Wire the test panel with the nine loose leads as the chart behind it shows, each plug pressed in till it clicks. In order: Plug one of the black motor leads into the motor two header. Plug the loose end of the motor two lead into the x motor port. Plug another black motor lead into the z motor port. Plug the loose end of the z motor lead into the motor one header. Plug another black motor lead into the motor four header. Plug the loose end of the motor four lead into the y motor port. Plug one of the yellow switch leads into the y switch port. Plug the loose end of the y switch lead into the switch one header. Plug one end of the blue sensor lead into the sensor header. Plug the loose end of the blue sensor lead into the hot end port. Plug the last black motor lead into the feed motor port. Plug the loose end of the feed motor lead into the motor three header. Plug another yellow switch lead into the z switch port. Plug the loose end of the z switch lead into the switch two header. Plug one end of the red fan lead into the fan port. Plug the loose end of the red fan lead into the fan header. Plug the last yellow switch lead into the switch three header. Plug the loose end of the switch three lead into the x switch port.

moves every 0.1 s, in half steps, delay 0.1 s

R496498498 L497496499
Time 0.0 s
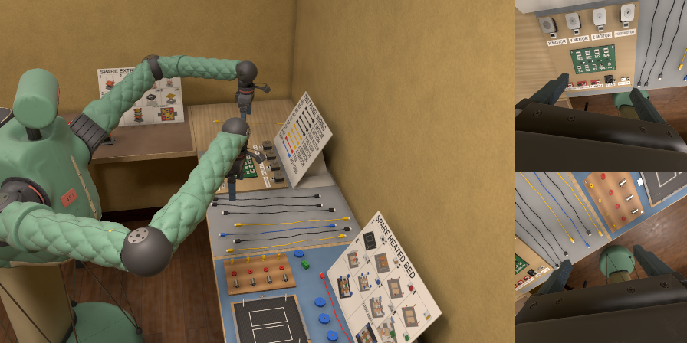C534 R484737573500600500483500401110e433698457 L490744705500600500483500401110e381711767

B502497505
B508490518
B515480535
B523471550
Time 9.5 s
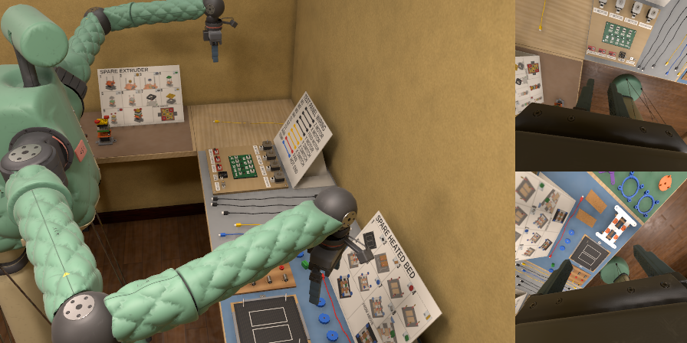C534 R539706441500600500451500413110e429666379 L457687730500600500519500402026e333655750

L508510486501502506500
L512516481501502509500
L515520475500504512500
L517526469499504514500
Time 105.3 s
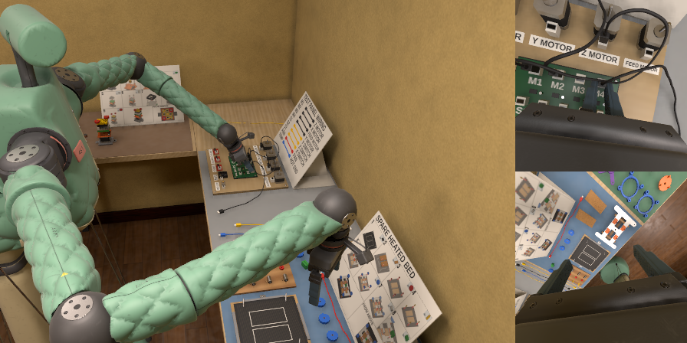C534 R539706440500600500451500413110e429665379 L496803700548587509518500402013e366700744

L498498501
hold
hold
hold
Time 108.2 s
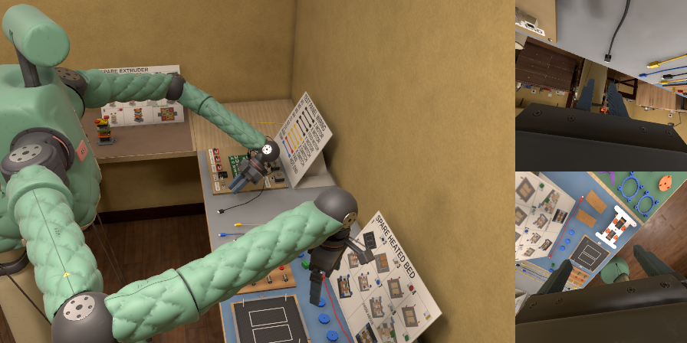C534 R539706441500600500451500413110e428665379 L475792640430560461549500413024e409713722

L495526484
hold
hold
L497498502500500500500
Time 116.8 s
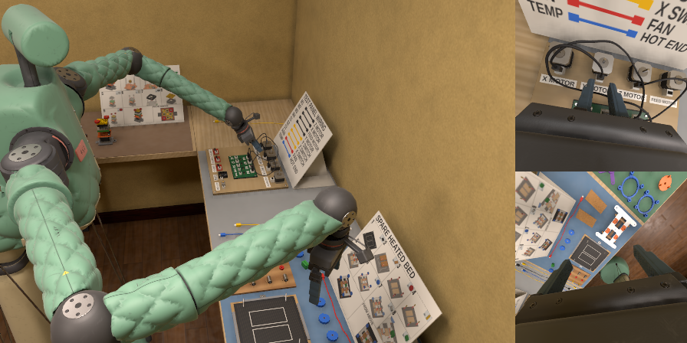C534 R539706441500600500451500413110e428665379 L505791727556582510517500401024e361695746

L536408430500542521500e556474493
L542428422502554527500e581480485
L546448417504562530500e601490475
L543464419507564531500e612498466
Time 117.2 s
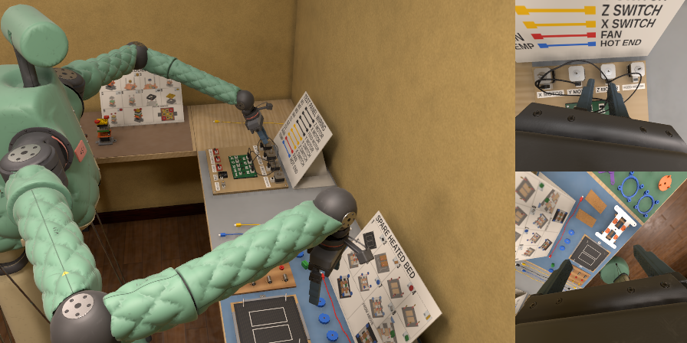C534 R539706441500600500451500413110e428665379 L513774713543590494484501401024e369689746

L541476420511564531500e619502458
L540486426514566529500e626502449
L540494430518566527500
L540496435523566524500
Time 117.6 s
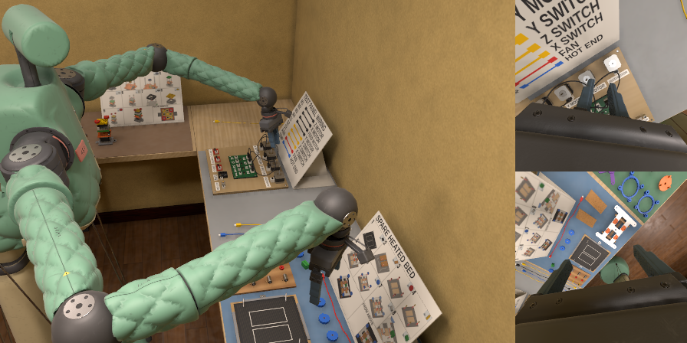C534 R539706441500600500451500413110e428665379 L523770697517598487441500419024e390688739

L540500435527568522500
L541498439530570519500e620490425
L540498442530568515500
L543496442532568511500
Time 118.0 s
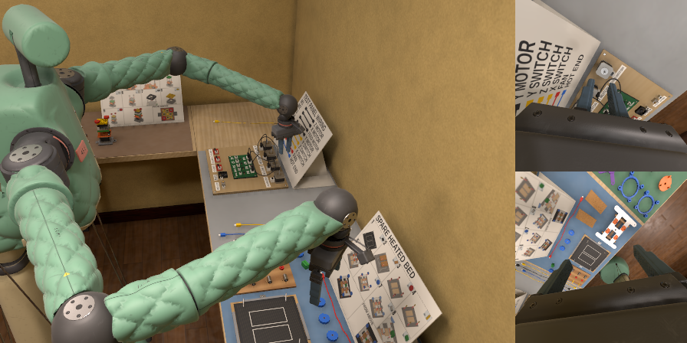C534 R539706441500600500451500413110e428665379 L532770683499600503409500458024e413686727

L544500444534568506500
L545498446534568503500e582490426
L549502446534568499500e576486428
L551504445534566494500e567490433
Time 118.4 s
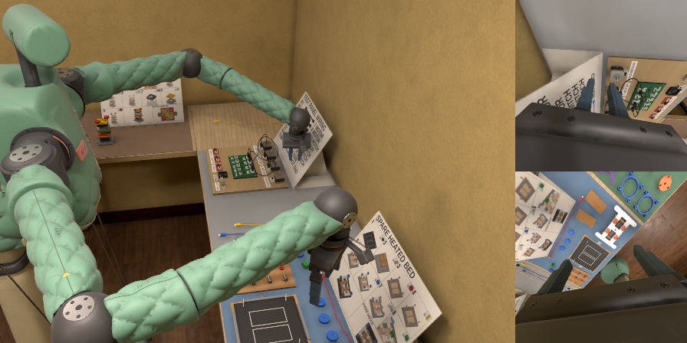C534 R539706440500600500451500413110e428664379 L542771671502596527400500507024e429683714

L552512442533566490500e559498438
L553512441529566486500e549504446
L557514439527566482500e542506450
L555524435526568480500
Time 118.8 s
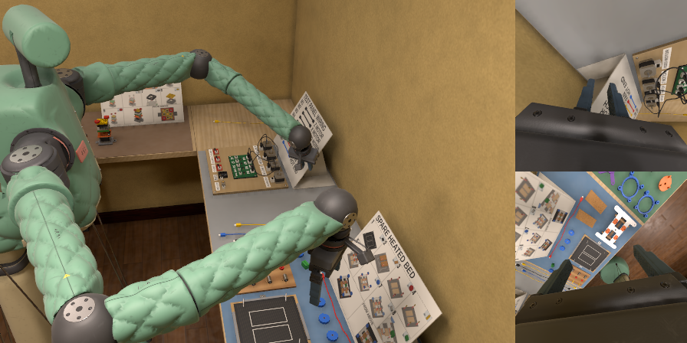C534 R539706440500600500451500413110e428665379 L554773658526587542415500553024e440680704

L554532431523566475500
L558538429519566473500
L559546426516566472500
L558550424513562471500e526550454
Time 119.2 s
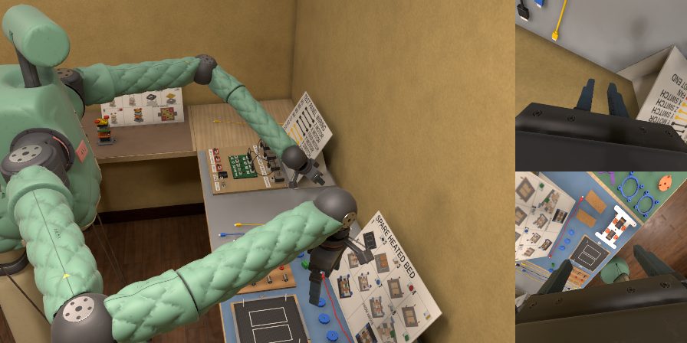C534 R539706441500600500451500413110e428665379 L567781643559573534450500586024e445683697

L551558426507554473500e524558454
L547558426505548476500
L538550443502532483500
L527534459499516491500
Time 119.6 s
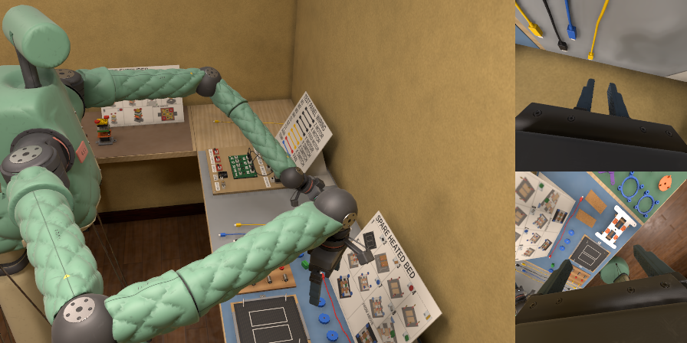C534 R539706440500600500451500413110e428665379 L578793628579559513485499599024e448692690

L513520479498506497500
hold
hold
hold
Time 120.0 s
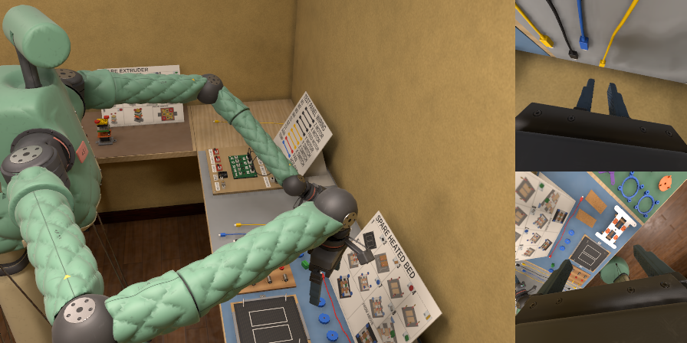C534 R539706441500600500451500413110e428665379 L581796624581557509489500599024e450698686

hold
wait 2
L498498504
hold
hold
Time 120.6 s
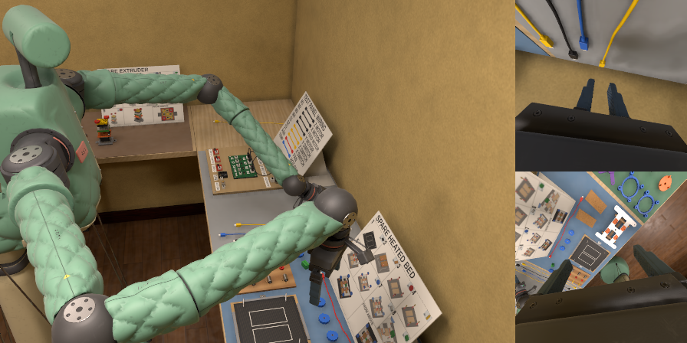C534 R539706440500600500451500413110e428665379 L581796624581557509489500599024e450698686

hold
L513510502
L532526502500498500500
L540540502
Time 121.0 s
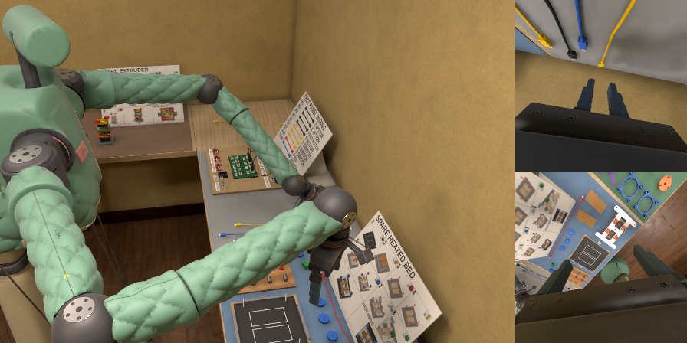C534 R539706441500600500451500413110e428665379 L582797624581557509489500599024e450699685

L541544499499498498500
L529544502
L515532503
L504516502
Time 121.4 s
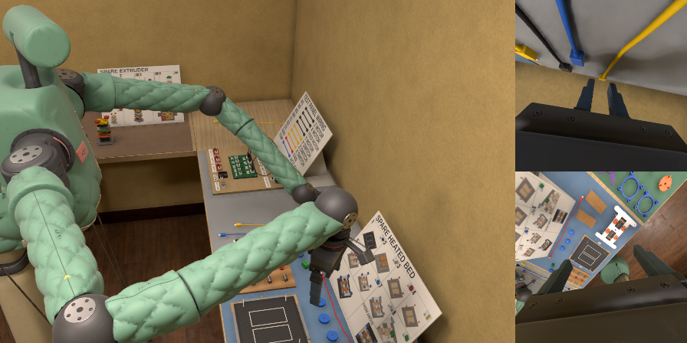C534 R539706440500600500451500413110e428665379 L591807624581557510488500599024e453707675

hold
hold
hold
L499498503500500500475
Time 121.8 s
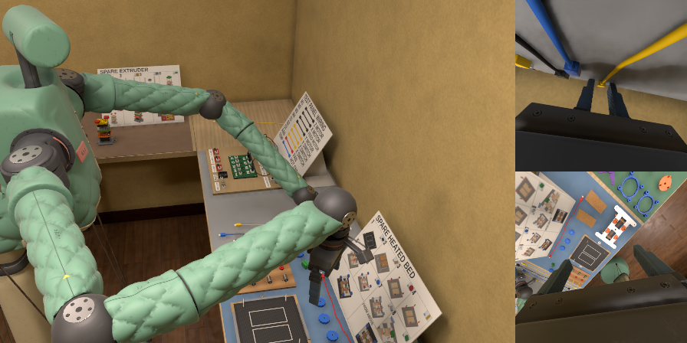C534 R539706441500600500451500413110e428665379 L591809624582557510488500599024e454709674

hold
hold
L498498501
hold
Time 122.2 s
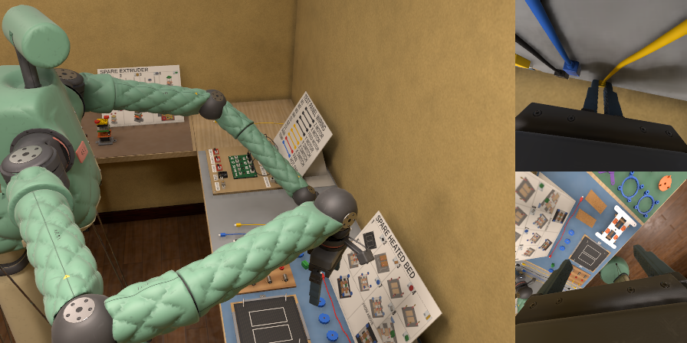C534 R539706440500600500451500413110e428665379 L592809624582557510488500599011e454709674

hold
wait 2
L488474507500498500500
L476448519499496503500
L459422536498484508500
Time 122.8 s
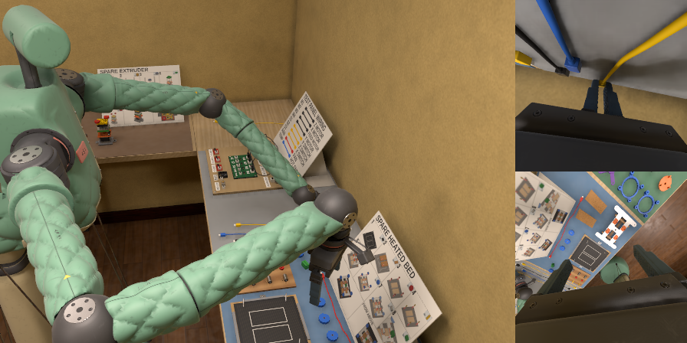C534 R539706440500600500451500413110e428665379 L590806625581557511487500599010e453708675

L442416543496472514500e500430532
L431410552495460519500
L427414557493454523500
L425426558489450525500
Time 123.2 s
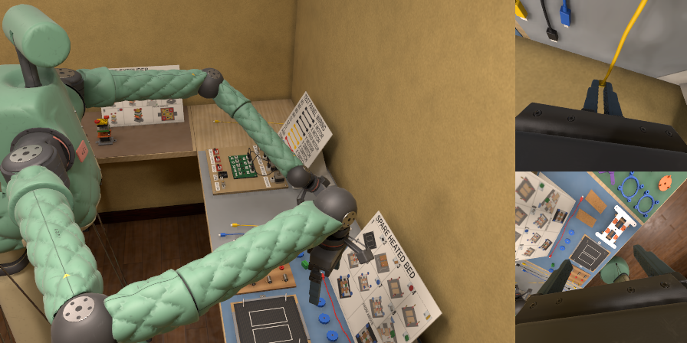C534 R539706441500600500451500413110e428665379 L579789634571565525466501594010e451692686

L425432558486446524500
L421440563485442525500
L419452564482442525500
L417460565480440521500e479488528
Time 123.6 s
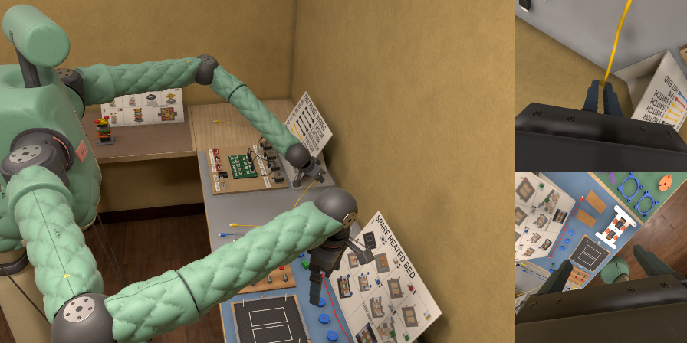C534 R539706441500600500451500413110e428665379 L563776646546579541433501574010e446682695

L418470562476440519500e478498529
L416480563475438517500e471506533
L416484563471438514500e463512540
L416490563469438511500e456520544
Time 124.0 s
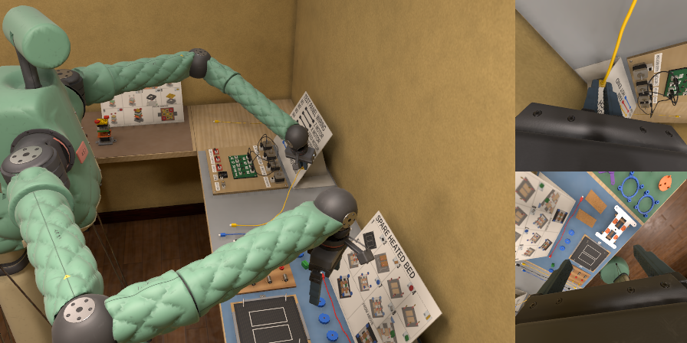C534 R539706441500600500451500413110e428665379 L547771659518590540408501539010e438680705

L416494563470438508500e448526549
L418494562470438504500e439518554
L416496563468436500500
L419492564468438498500
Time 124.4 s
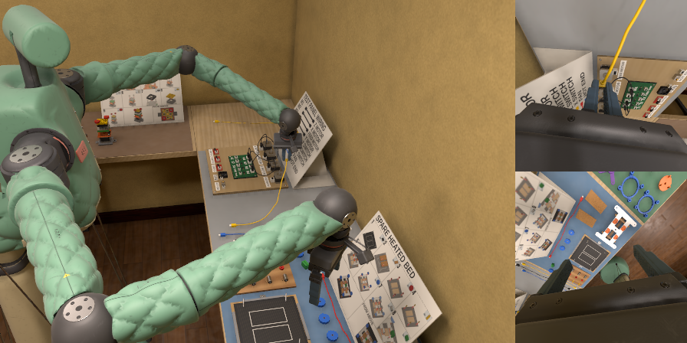C534 R539706441500600500451500413110e428665379 L529770672500597522400501495010e425682718

L421492563471440494500
L420494561472442491500
L418496562471440487500e395506557
L418494562475442485500
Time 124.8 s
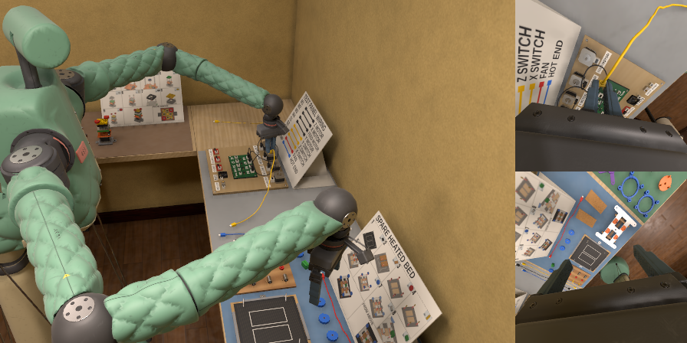C534 R539706441500600500451500413110e428665379 L513768684500600501412501453010e402685733

L415494564475442482500
L412496563479442480500
L414494562482444478500
L410496564484444477500
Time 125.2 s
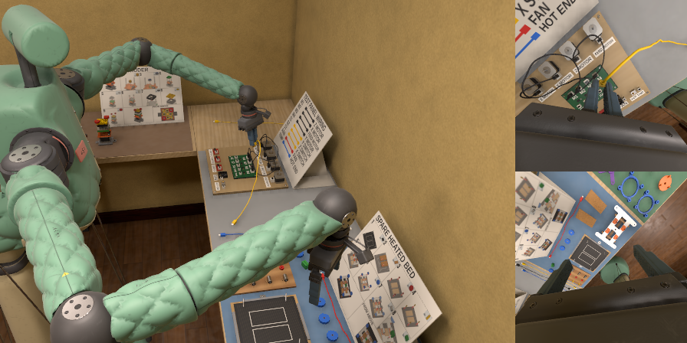C534 R539706441500600500451500413110e428665379 L496768697517598488439501420010e374684745

L407498564486446476500
L408506561489448477500
L405514560492448475500
L406528557495452475500
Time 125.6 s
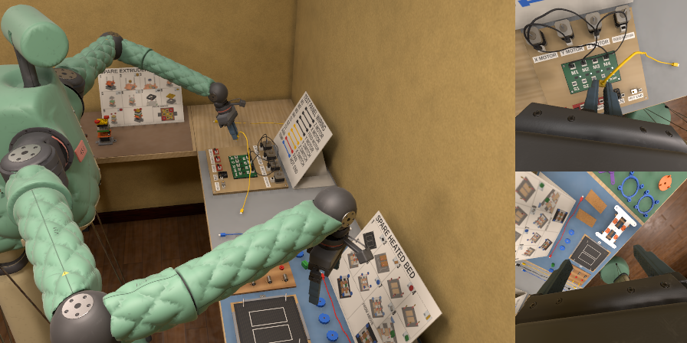C534 R539706441500600500451500413110e428665379 L476768710538592490476500403010e343681750

L409544554497454476500
L418568546500456479500
L427586538501460481500
L449588523502474487500
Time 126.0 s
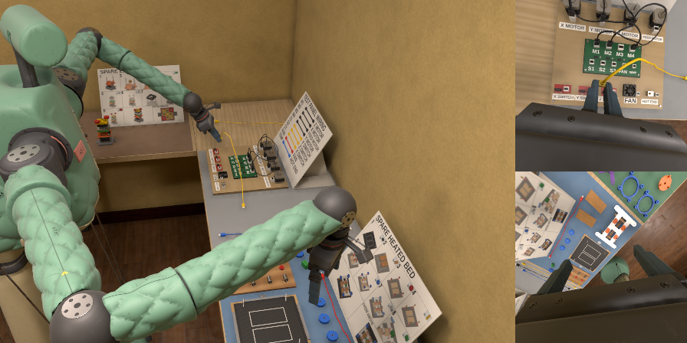C534 R539706441500600500451500413110e429665379 L458780721554584505509500400010e321676750

L467582515500486493500
L482568508
L492546502
L497524499
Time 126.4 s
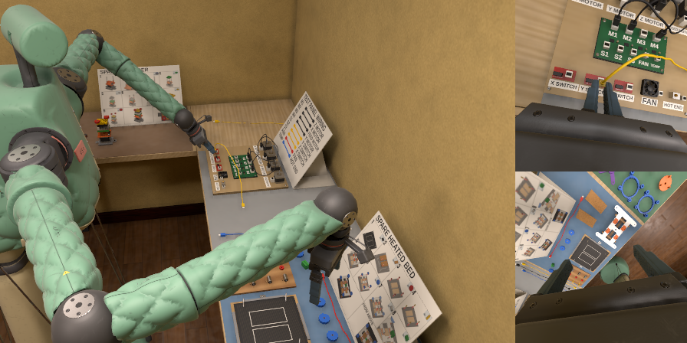C534 R539706441500600500451500413110e429665379 L452796724557582510518499402010e321678749

hold
L497498499
hold
hold
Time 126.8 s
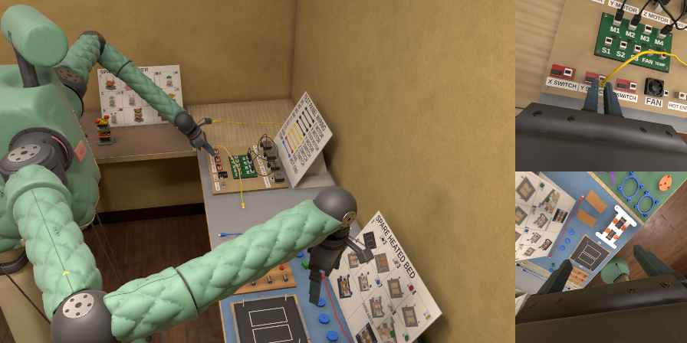C534 R539706441500600500451500413110e429665379 L452799724557582510518500402010e323679750

hold
L499496498
L500496496
hold
hold
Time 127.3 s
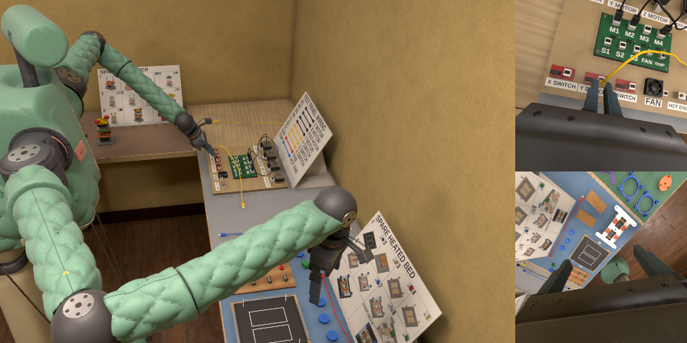C534 R539706441500600500451500413110e429665379 L452799724557582510518500402010e323679750

hold
L510502501
L520508502
L517512502
L505514501
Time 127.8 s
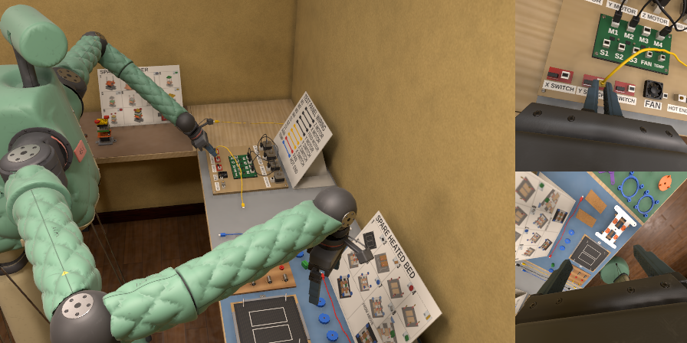C534 R539706441500600500451500413110e429665379 L454799724557582510518500402010e325681750

L499514498
L497512499502500499500e522506501
L496508505
L496510509501500502500
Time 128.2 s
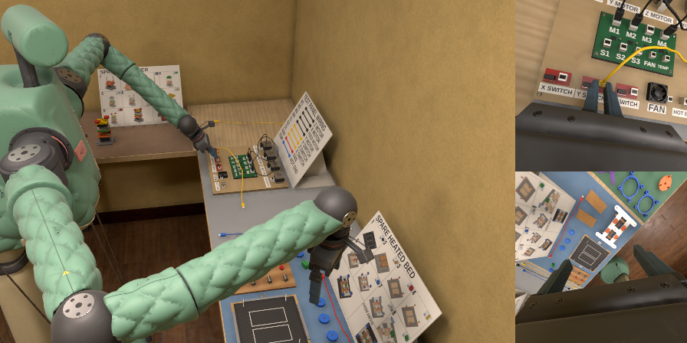C534 R539706441500600500451500413110e429665379 L455802724558581510518500402010e327682750

L497514499
L498514492
L496516498
L494518506
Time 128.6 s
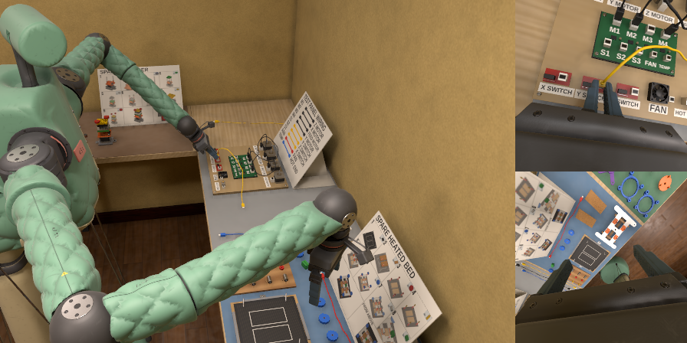C534 R539706440500600500451500413110e429665379 L455803724558581512519501402010e328682750

L493520504
L494522501
L495518499
L496516498
